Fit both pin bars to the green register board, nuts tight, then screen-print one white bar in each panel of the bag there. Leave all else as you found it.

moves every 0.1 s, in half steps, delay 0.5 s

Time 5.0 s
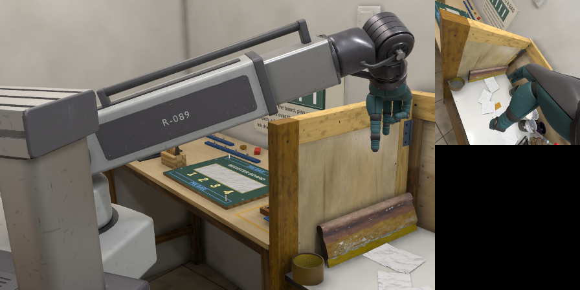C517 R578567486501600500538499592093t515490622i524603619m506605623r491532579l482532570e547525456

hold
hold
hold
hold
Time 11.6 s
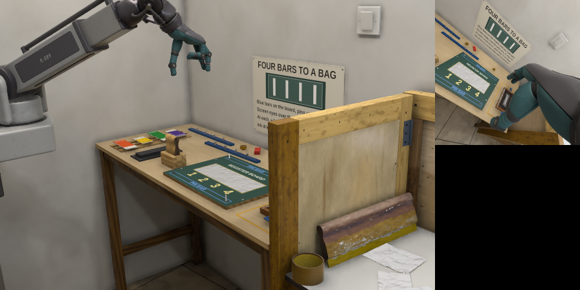C517 R480552613500600500582500557091t515494622i524600620m506601623r491532579l482532570e438510600

R504554616t500506500i500489500m500489500
R505554615t500505500i500490500
R505554615t500505500i500495500m500495500
R504554616t500506500i500495500m500496500
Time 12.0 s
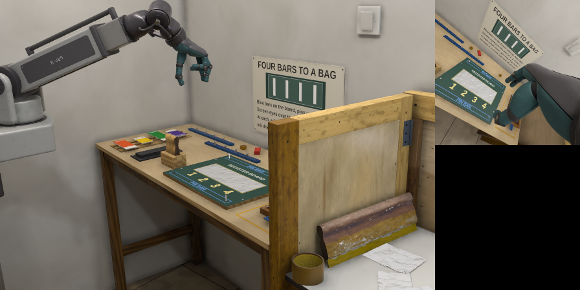C517 R480563637500600500582500557066t515507622i524589623m506587623r491532579l482532570e437521620

R504554616t500504500i500498500m500499500
R506554613t500506498i499493499m500494498r500499498l501500499
R505554615t500497500i500498500m500499500r500500499l500500501
R505554615t500499500
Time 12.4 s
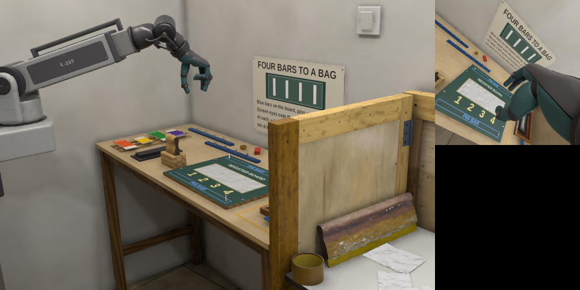C517 R481575662500600499582500557046t515515622i524577623m506575623r491532579l482532570e437530640

R506554613t500502501l500500501
R506554613t501515497i499494499m500494498r500499497l501500499
R506554613t500501500i500499500m500501500r500500499l501500500
R505554615t499499500i500501500m500501500
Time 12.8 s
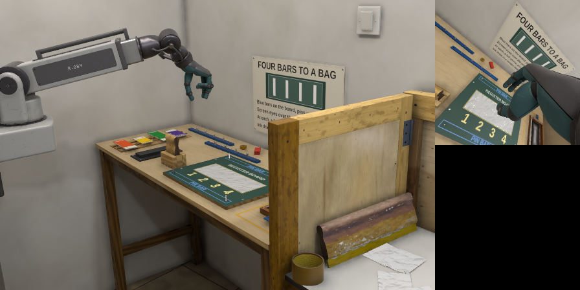C517 R481586686500600499582500557035t515522621i523572623m506571622r491531578l482532570e437539660

R505554615t499495501
R507556616
R508554614500498500500
R506552613
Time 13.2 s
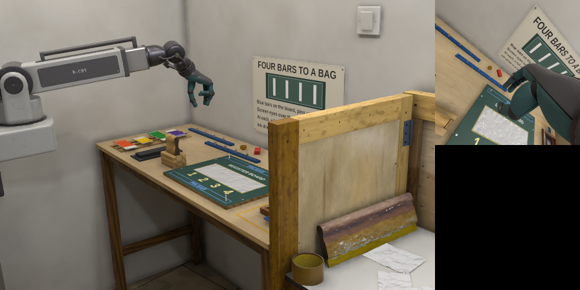C517 R481598710500600499582500557027t516527621i523569623m506569622r491531578l482532570e438549680

R506554613502500501500
R506554613
R506554613
R506554613
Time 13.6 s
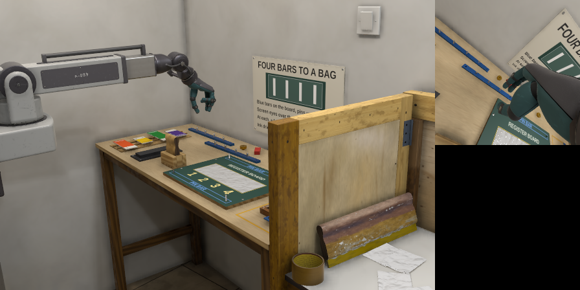C517 R482610735500600499582501558034t515523622i524572623m506572623r491532578l482532570e440558701

R506554613
R506556613500500500500
R506554613
R507552611
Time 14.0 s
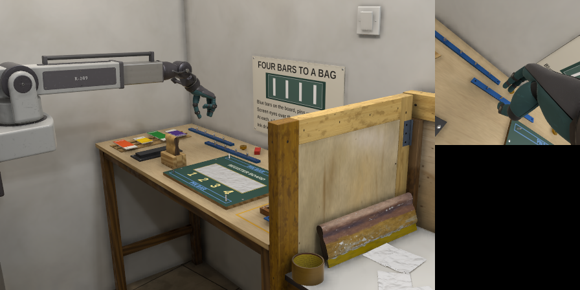C517 R482621759499600499581501558034t515523622i524572623m506572623r491532578l482532570e443568722

R506552610
R505550603
R504532564
R503508521
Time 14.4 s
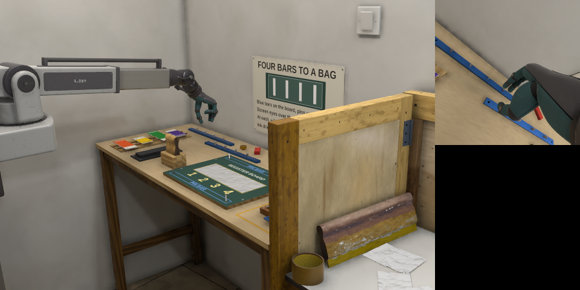C517 R483633784499600499581502558034t515523622i524572623m506572623r491532578l482532570e446578744

hold
R502498497
hold
hold
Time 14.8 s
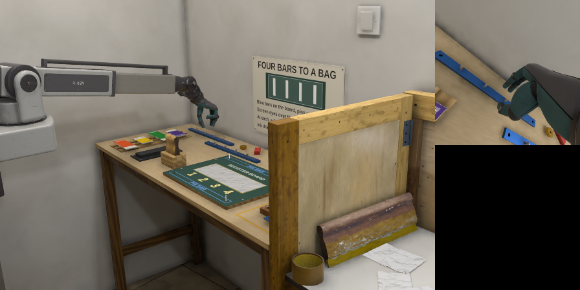C517 R483644806499600498581502558034t515523622i524572623m506572623r491532578l482532570e448588767

R502498497
R502498494
hold
hold
hold
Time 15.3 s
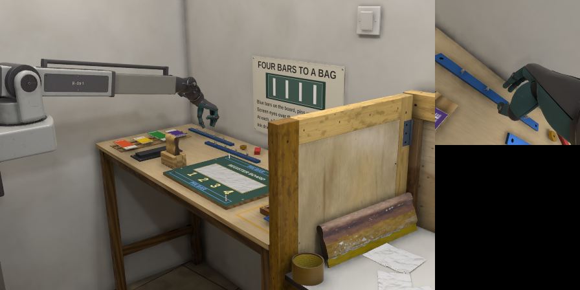C517 R483644807499600499581501558034t515523622i524572623m506572623r491532578l482532570e448589769

R510534504
R515566510502502501500
R513568509
R506544502
R502524497
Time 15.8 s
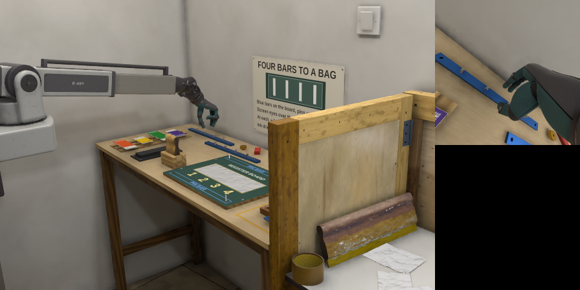C517 R483644807499600499581501558034t515523622i524572623m506572623r491532578l482532570e448589769

hold
Rm500501501
hold
Rt500501501i500499500m500500501
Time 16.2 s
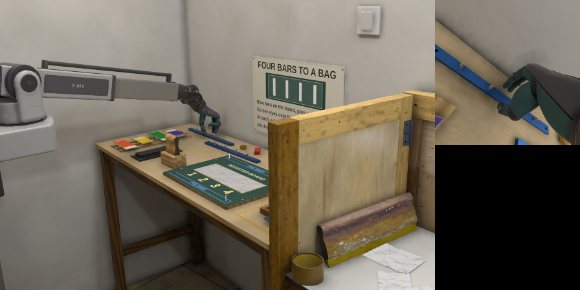C517 R486655808499600500582501557034t515523622i524572623m506572623r491532578l482532570e450600771

Rt500504500i500496500m500496500
R501504498
Rt500505500i500495500m500495500
Rt500505500i500495500m500496500
Ri500495500m500496500
Rt500506500i500495500m500495500
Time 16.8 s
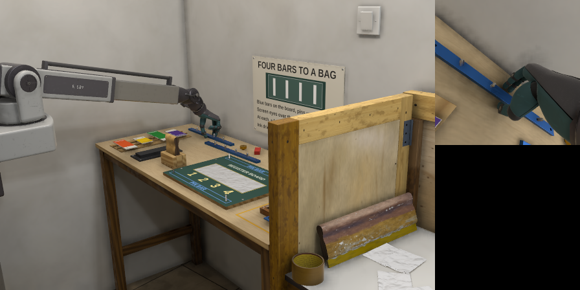C517 R486656808499600500582501557033t515523622i524572623m506571623r491532578l482532570e450600771

Rm500496500
Rt500507499i500501500m500495500
Rt500508499i500501500m500495500
Rt500508499m500497500
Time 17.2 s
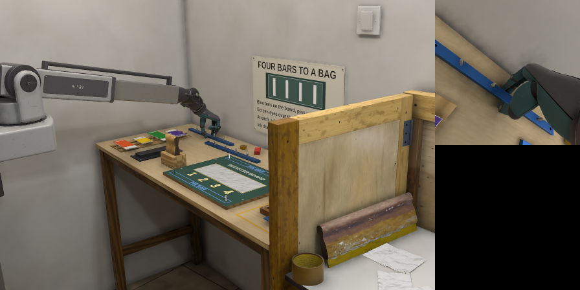C517 R485656808499600500582501557025t515525622i524565623m506566623r491532578l482532570e450600771

Rt501509497i500495499m500497498r500499499
Rt501517494i499491498m499494497r500499496l501500497
Rt502522491i498488497m499490495l502499496
Ri498490498r500499496
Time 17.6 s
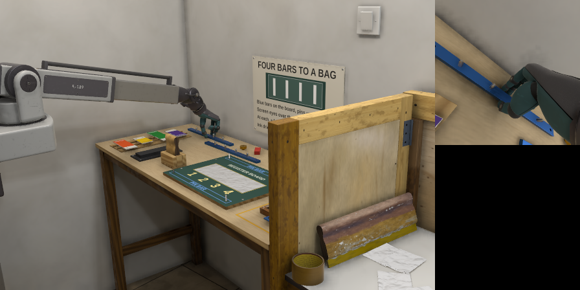C517 R485656808498600500582501557021t515527623i524564623m506561623r491532578l482532570e451600771

Rt502520493r500499496l502500496
Rr500499496l501499496
Rr500499496l501499496
Rr500499496l501499496
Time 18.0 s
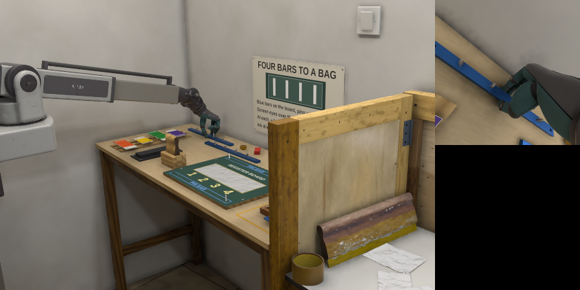C517 R485656808499600500582501557018t515528622i524561623m506561623r491531576l482532568e451600771

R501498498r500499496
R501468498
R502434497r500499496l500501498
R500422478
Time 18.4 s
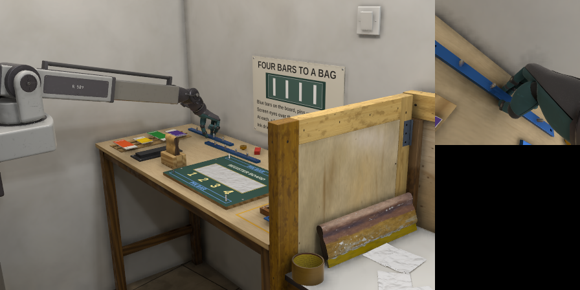C517 R485656808499600500582501557017t515529622i523561622m506561622r491530572l483531563e451600771

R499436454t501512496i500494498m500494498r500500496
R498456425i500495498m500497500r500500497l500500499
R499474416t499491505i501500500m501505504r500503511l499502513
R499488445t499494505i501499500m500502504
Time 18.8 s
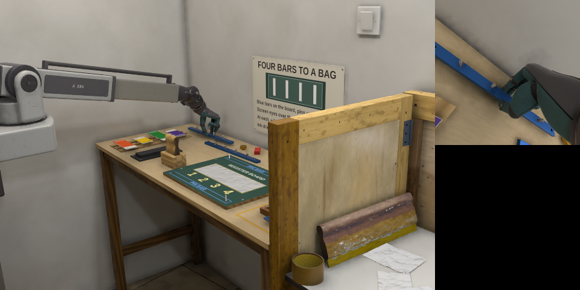C517 R486652808499600500582501557014t515530621i523560622m506560622r492529569l484530559e450598770

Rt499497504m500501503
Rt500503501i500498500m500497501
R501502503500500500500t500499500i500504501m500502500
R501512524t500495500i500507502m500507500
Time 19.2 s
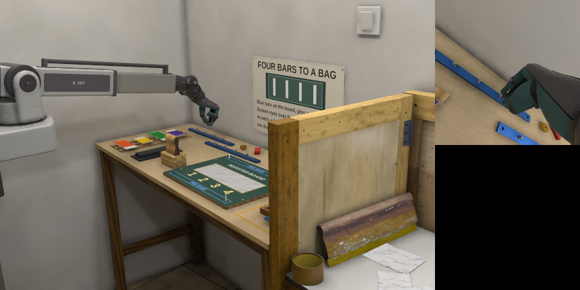C517 R485640797499600500582501557000t516545618i523554621m506552620r492528566l483531557e449586762

R502526553t500491500i500510502m500510500
R503534570t500489500i500511502m500511500
R502532568t500488500i500512501m500511500
R501520543500500500500t500490500i500510500m500509500
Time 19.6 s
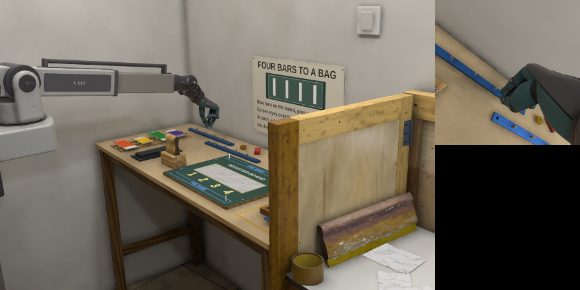C517 R485639793499600500582501557000t515541622i524553621m506553623r492531578l482532570e448585755

R500508514m500506500
R501500498500500500500
hold
R501502498
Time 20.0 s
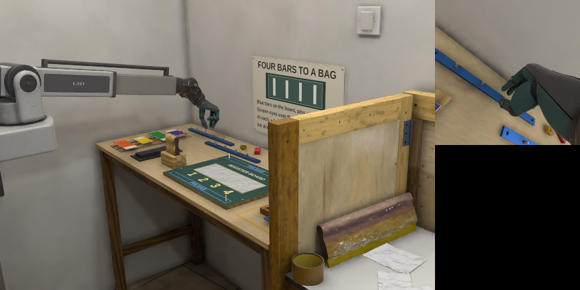C517 R485645804499600500582501557018t515531622i524564623m506564623r492531578l482532570e449589764

R503528499
R504552500
R504552500
R503534499
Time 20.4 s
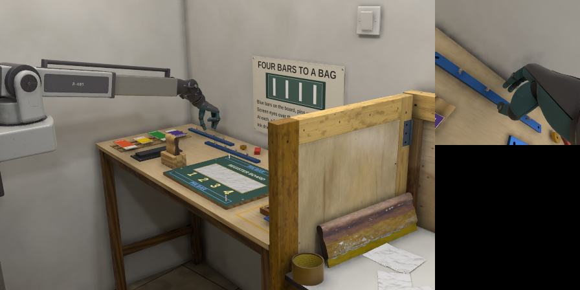C517 R485646808499600499582501557034t515523622i524572623m506572623r492531578l482532570e450591770

R501516498
hold
hold
R501504498t500502500i500499500m500499500
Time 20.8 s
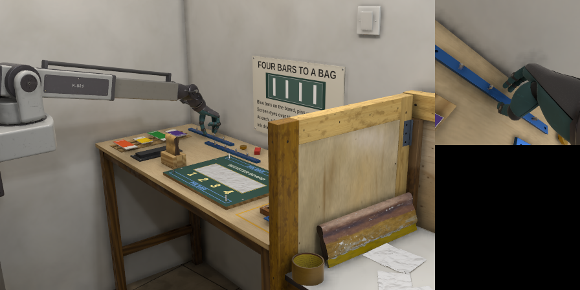C517 R485655808499600499582501557034t515523622i524572623m506572623r492531578l482532570e450599770

Rt500505500i500496500m500495500
hold
R501506498t500505500i500496500
Rt500505500i500496500m500495500
Rt500505500i500496500m500495500
Rt500506500i500496500m500495500
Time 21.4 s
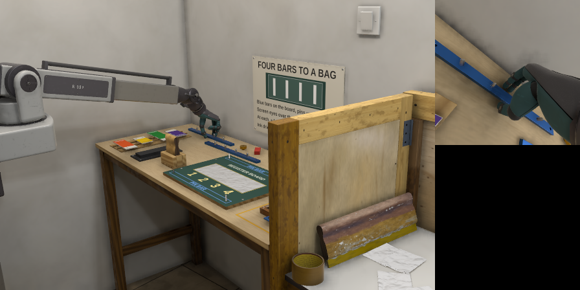C517 R485656808499600500582501557034t515523622i524572623m506572623r492531578l482532570e450600770

R503506499i500495500m501500500
Rt500507500i500495500m500501500
Rt500507499i500498500
Rt500507498i499498500m500496499
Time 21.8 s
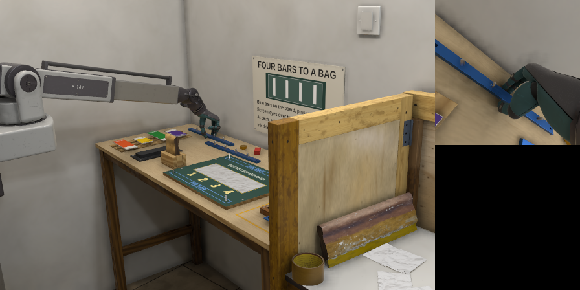C517 R485656808499600499582501557025t515526622i524567623m506566623r492531578l482532570e450600770

Rt501516494i499493498m500491497r500499496l501499498
Rt503525490i498488497m499487495l501499496
Rt503527488i498487496m499488495r500499496
Rr500499496l502499496
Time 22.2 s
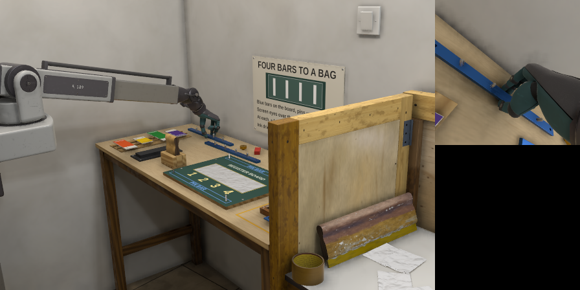C517 R485656808499600499582501557021t515528623i524563623m507565623r492531578l482532570e450600770

Rt503526489r500499496l502500496
Rr500499496l501500496
Rr500499496l501499496
Rr500499496l500499496
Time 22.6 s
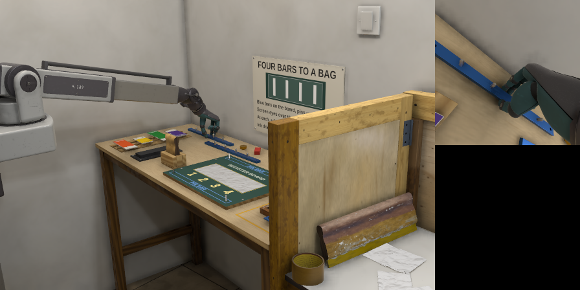C517 R485656808499600499582502557017t515530622i524562623m506562622r492531575l483532567e450600770

Rr500499496
R503498499r500499496l500500498
R503492499r500500496l500501498
R503482499
R503474499
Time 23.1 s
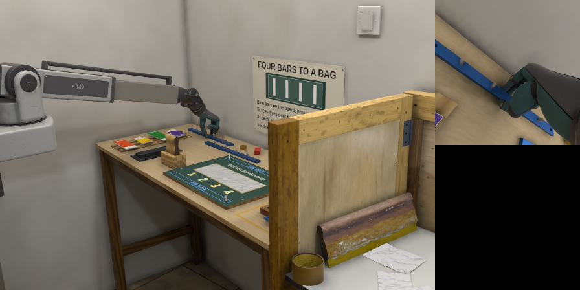C517 R485656808499600499582501557016t515531622i523562623m506562622r492529571l484531562e450600770

R501470498m499488495r500500497
R501468498
R501478498
R501490498
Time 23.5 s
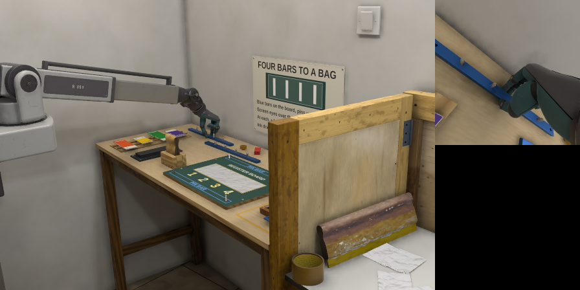C517 R485656808499600499582501557017t515531622i524562623m506562622r492528567l483530558e450600770

hold
hold
hold
hold
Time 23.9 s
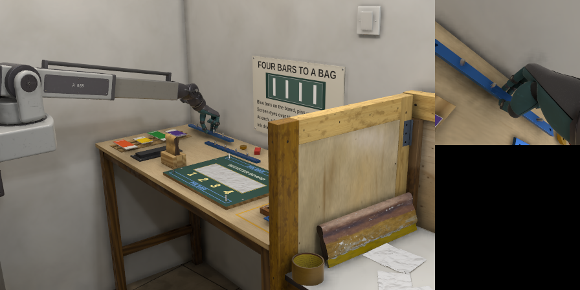C517 R485650808499600499582501557017t515531622i523562623m506562622r492528564l483531556e450594770

R499468490
R499442476
R498446444
R497466415
R497476401
R496478398
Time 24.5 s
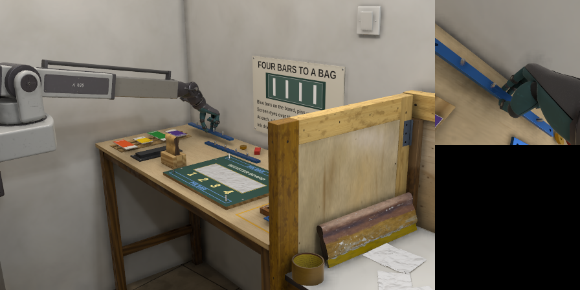C517 R485650808499600499582501557017t515531622i523562623m506562622r492528564l483531556e450594770

R497480401
R498480399t502525490i498486497
R498480399
R496480398
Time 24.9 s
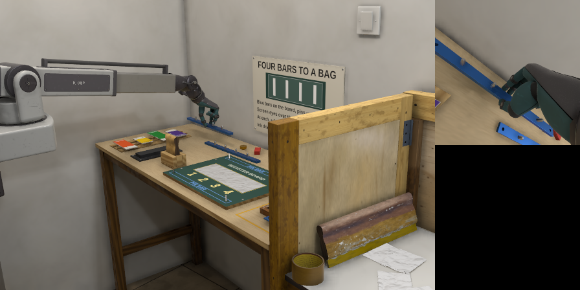C517 R485640797499600500582501557017t515531622i523562623m506562622r492528564l483531556e449586760

R496480398
R496478398499498502500
R498478399
R498478399
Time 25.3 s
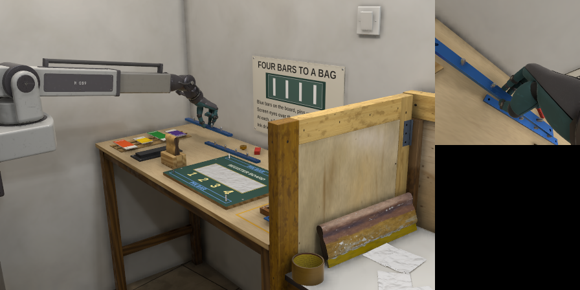C517 R484636776499600500582501557017t515531622i523562623m506562623r492528564l483531556e446582740

R497480401
R495480400
R495480400
R496480398
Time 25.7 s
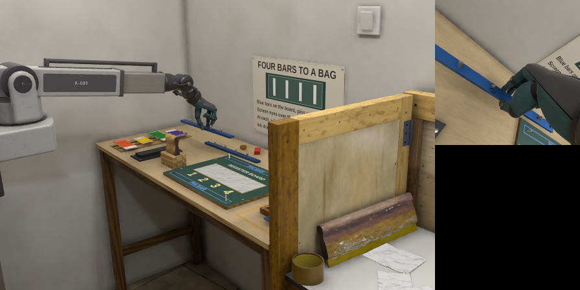C517 R483632754499600500582501558016t514530622i523561623m506562623r492528564l483531556e444578720

R497480401t505526490i498488497
R498480399
R498480399
R496480398
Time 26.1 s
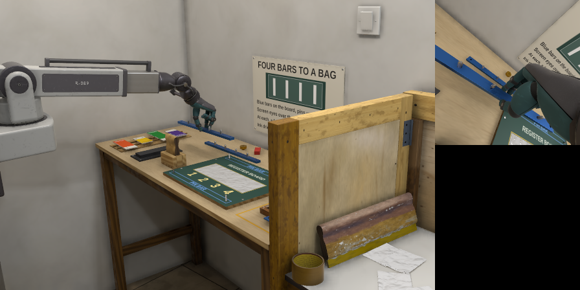C517 R482627730499600500581501558016t514530622i523561623m506562623r492528564l483531556e441573696

R495480400
R497482401
R498486399
R498492399
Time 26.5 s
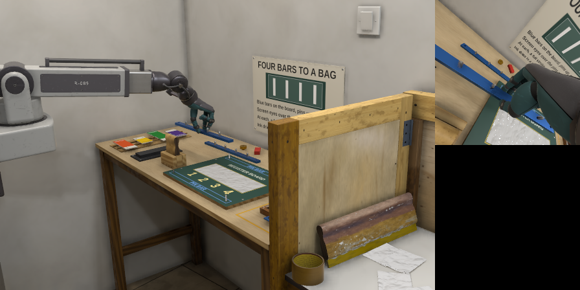C517 R481623711499600500581501558016t514530622i523561623m506562622r492528564l483531556e439570682

R496506402
R496520405
R497542415
R499562428
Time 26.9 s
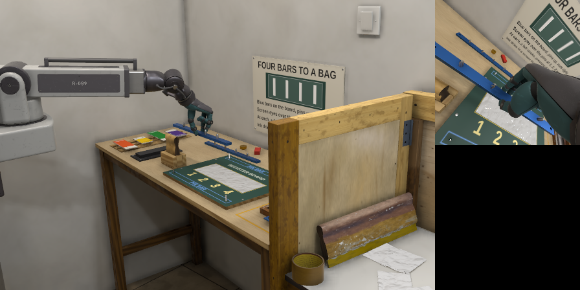C517 R480619689499600500581501558016t515530622i523561623m506562622r492528564l483531556e437567665

R499574438
R499580442
R499578454
R499572464
